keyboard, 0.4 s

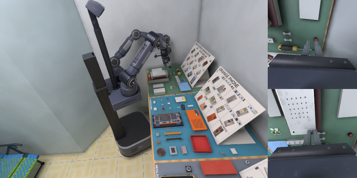R 203 664 1216, 1 100 -2, 4 2 100, 8. L 254 644 1386, 0 100 0, 4 0 100, 14. Base. Camera 766, -11 57 81, 98 19 0

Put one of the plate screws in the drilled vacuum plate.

R> f7 x7
